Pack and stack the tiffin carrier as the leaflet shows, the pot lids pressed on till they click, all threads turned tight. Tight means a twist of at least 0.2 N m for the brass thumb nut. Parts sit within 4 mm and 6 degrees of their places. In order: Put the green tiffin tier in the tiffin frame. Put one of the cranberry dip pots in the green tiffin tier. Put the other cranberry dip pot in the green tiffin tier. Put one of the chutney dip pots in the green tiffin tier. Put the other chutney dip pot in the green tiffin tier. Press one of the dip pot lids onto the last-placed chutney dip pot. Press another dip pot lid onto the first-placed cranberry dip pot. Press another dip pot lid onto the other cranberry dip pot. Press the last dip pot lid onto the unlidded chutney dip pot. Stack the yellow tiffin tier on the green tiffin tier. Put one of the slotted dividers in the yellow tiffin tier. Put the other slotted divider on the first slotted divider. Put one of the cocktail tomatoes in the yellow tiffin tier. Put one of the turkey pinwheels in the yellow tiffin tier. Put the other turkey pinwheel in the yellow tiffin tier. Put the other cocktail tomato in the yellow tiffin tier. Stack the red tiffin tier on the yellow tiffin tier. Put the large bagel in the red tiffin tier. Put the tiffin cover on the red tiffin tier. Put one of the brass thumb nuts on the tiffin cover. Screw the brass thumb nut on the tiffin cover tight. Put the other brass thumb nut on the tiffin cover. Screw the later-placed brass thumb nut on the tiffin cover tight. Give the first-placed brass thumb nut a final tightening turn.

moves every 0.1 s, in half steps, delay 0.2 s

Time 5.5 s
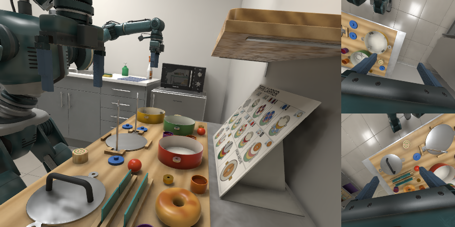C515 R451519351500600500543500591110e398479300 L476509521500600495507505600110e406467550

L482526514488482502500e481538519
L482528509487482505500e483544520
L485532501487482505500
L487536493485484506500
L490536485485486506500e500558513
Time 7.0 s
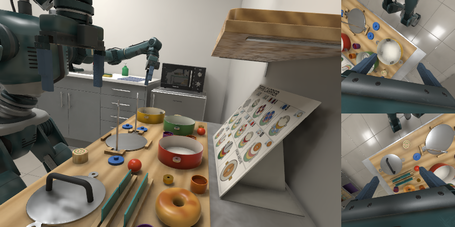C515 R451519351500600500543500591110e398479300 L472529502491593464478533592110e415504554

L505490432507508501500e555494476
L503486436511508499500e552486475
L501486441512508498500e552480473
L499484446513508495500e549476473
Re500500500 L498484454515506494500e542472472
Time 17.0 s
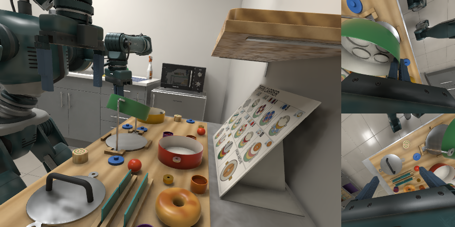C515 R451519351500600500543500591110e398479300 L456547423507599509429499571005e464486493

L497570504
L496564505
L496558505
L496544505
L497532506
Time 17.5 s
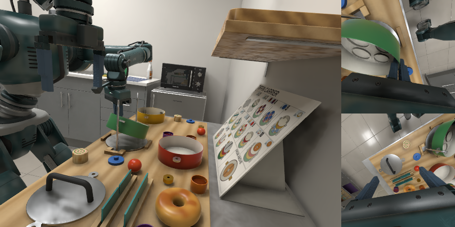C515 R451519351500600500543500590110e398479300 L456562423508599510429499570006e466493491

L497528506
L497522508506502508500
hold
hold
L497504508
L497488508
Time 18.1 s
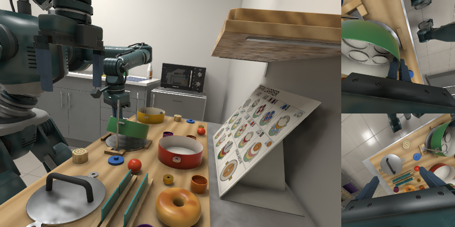C515 R450519351500600500543500591110e398479300 L456563423509599510429500570007e466494490

L497470508
L497456506
L495450507
L496444505
L498444501
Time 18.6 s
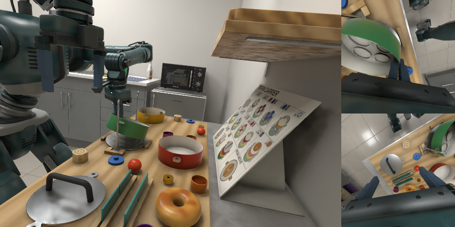C515 R451519351500600500543500590110e398479300 L456557424506599511429497570004e465491491

L501446497
L501448497e493466504
L501448497
L501442497
L502444499
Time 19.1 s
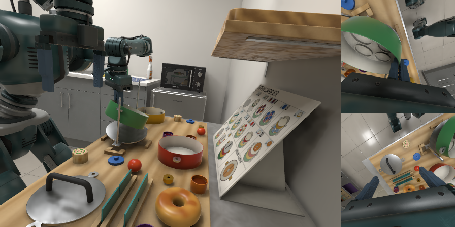C515 R451519351500600500543500591110e398479300 L456544424505599514430494571004e464484491

L502446499
L502450499
L504450495
L505456493
L511472490
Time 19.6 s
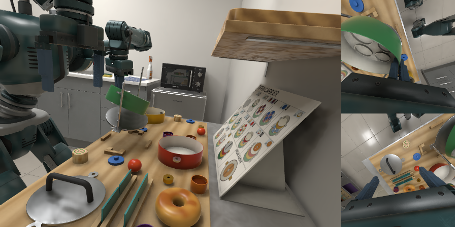C515 R451519351500600500543500591110e398479300 L456532424505599513429494571004e463478491

L511490487
L509498491
hold
L502496499495500496500
hold
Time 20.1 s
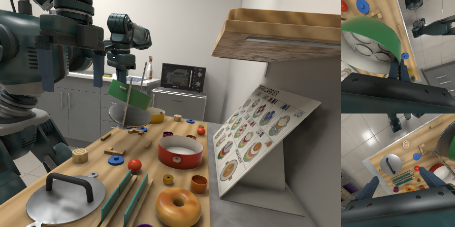C515 R451519351500600500543500591110e398479300 L458529422505599514429494571004e462477490

L499494498
L499494498497500495500
hold
hold
hold
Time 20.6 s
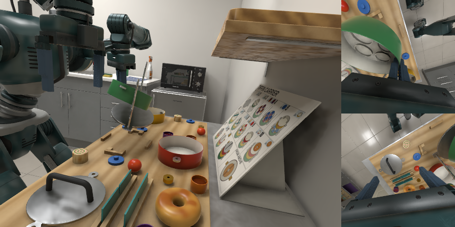C515 R451519351500600500543500591110e398479300 L458529422506599513429495571004e462477490

hold
hold
hold
hold
hold
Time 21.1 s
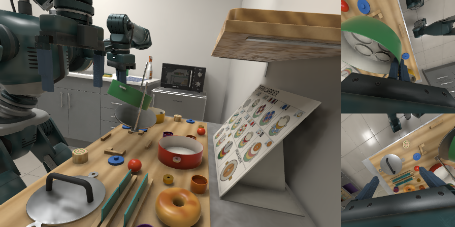C515 R451519351500600500543500591110e398479300 L458529422506599513429495571004e462477490

hold
hold
hold
hold
hold
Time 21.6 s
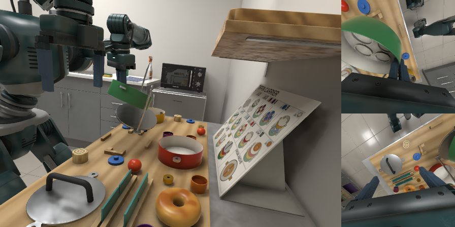C515 R451519351500600500543500591110e398479300 L458529422506599513429495571004e462477490

hold
L499494498497500495500
hold
hold
hold
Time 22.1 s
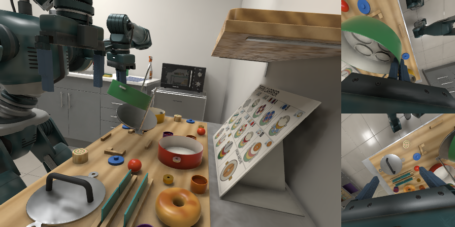C515 R451519351500600500543500591110e398479300 L458529422506599513429496571004e462477490

hold
hold
hold
hold
hold
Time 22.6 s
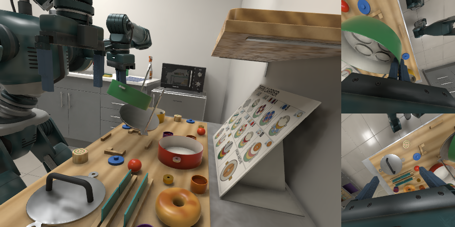C515 R451519351500600500543500591110e398479300 L458529422506599512430496571004e462477490

hold
hold
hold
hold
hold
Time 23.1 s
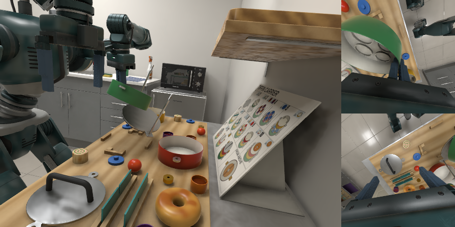C515 R451519351500600500543500591110e398479300 L458529422506599512429496571004e462477490

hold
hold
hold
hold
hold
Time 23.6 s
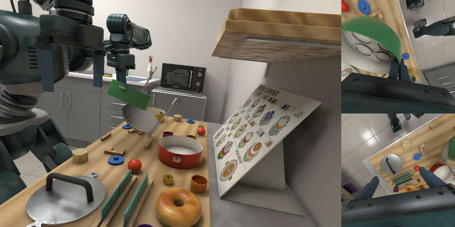C515 R451519351500600500543500591110e398479300 L458529422506599512430496571004e462477490

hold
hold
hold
L502494499499500494500
hold
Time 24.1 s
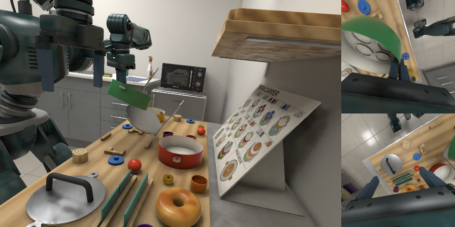C515 R451519351500600500543500591110e398479300 L458529422506599512429496571004e462477490

hold
L500494500
hold
hold
hold
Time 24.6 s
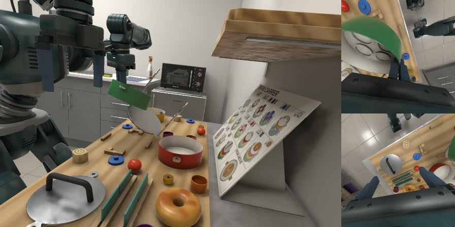C515 R451519351500600500543500591110e398479300 L458529422506599512429496571004e462477490

hold
hold
hold
hold
hold
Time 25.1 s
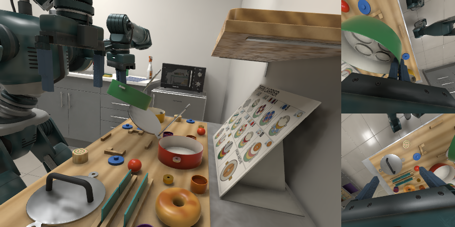C515 R451519351500600500543500591110e398479300 L458529422506599512429496571004e462477490

hold
hold
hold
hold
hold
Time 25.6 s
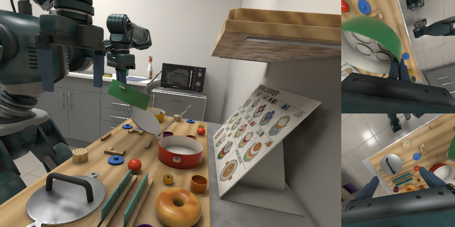C515 R451519351500600500543500591110e398479300 L458529422506599512429496571004e462477490

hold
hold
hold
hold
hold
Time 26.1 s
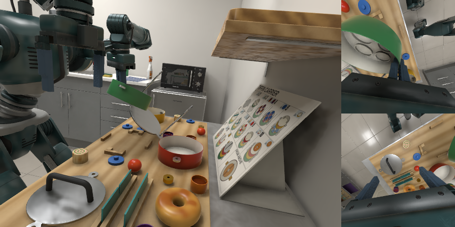C515 R451519351500600500543500591110e398479300 L458529422506599512429496571004e462477490

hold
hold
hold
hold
L500494500502500495500
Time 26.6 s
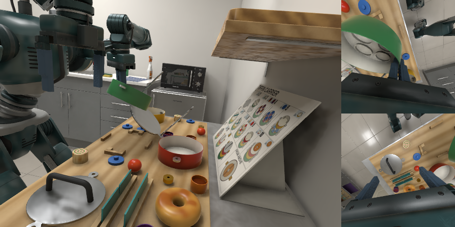C515 R451519351500600500543500591110e398479300 L458529422506599512429496571004e462477490

hold
hold
hold
hold
hold
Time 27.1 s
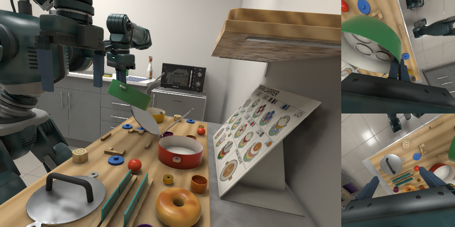C515 R451519351500600500543500591110e398479300 L458529422506599512429496571004e462477490

hold
hold
hold
hold
hold
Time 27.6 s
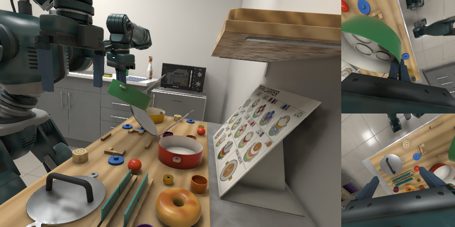C515 R451519351500600500543500591110e398479300 L458529422506599512429496571004e462477490

hold
hold
hold
hold
hold
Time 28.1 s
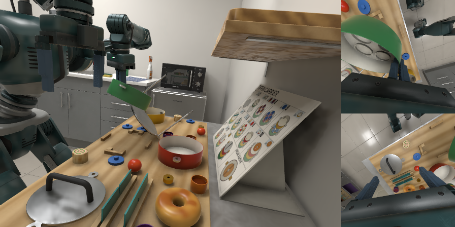C515 R451519351500600500543500591110e398479300 L458529422506599512429496571004e462477490

hold
hold
hold
hold
L501494502506502499500
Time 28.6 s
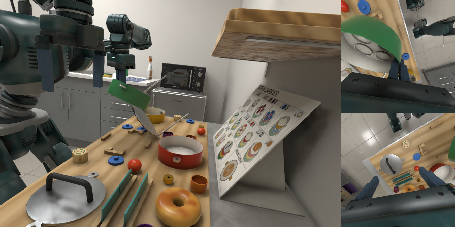C515 R451519351500600500543500591110e398479300 L458529422506599512430496571004e462477490

L501492502511506503500
L500492500513508504500
L501492502514508506500e497484477
L504488500513506504500e493476479
L509484500511506503500e493474481
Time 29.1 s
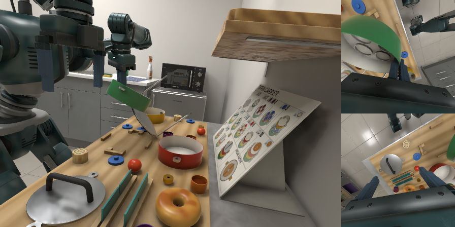C515 R451519351500600500543500590110e398479300 L458529422502598520434486573004e463476486

L508482498509506504500e492476484
L511480499508504503500e492476484
L511480499507504501500e491476487
L511480499504506498500e491476491
L511482499503506496500e491480496
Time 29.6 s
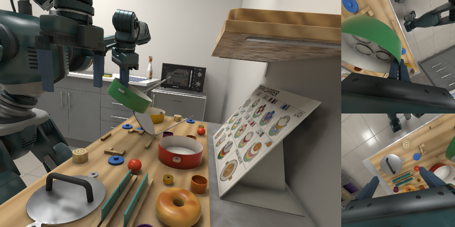C515 R451519351500600500543500591110e398479300 L460525422496596528438476575004e461471482

L511480499502506495500e493484495
L510480497502506495500e491482496
L510478497502506495500e489476497
L511480499502506495500e487472496
L509480500e487476497
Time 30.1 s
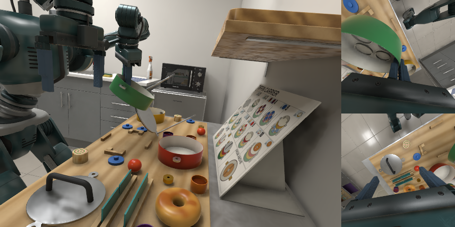C515 R451519351500600500543500590110e398479300 L463522421498596529443475578004e459467481

L506486499502502495500e492484497
Le495490498
hold
L500494500500500496500
hold
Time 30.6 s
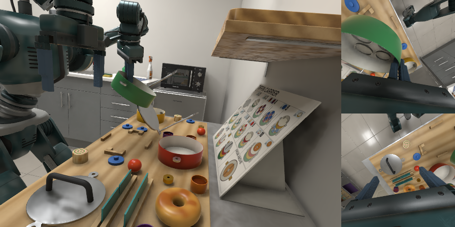C515 R451520351500600500543500591110e398479300 L464520421499595530444475579004e458465480

hold
hold
L499486498
L499476498
L499472498500502496500
L500476500500504496500e492484502
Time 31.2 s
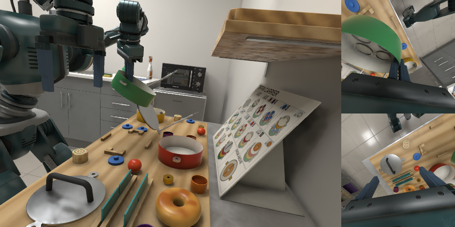C515 R451519351500600500543500591110e398479300 L464518421499595530444475579004e458464480

L500484500500512496500e488478499
L500490500500520496500e486474498
L499492498502530495500e488480499
L499492498502534495500e494490501
L499494498501536497500e496494502
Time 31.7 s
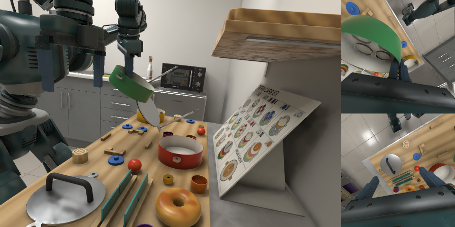C515 R451519351500600500543500591110e398479300 L464516421503595530456475586004e456460480

L499494498501536497500
L499494498500536496500
L499494498500536496500
L497494499498534496500
L496494497498534496500e498498510
